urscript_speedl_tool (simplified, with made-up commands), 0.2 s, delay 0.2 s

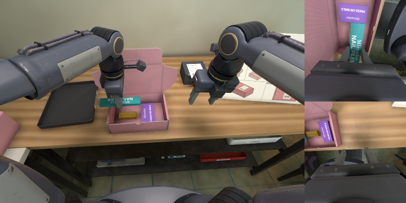R 165 368 328, -10 99 14, 99 9 7, 60. L -120 409 363, -1 100 0, 7 0 -100, 34. Base. Camera 540, 0 75 66, 100 0 0

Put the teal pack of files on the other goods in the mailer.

right: speedl(in_tool([0.000, 0.002, 0.000, 0.00, 0.00, 0.00]), a=5)
right: rq_move(117)
left: speedl(in_tool([0.039, -0.002, 0.238, 0.00, 0.00, 0.00]), a=5)
left: rq_move(182)
set_base([0.000, 0.000, 0.00])
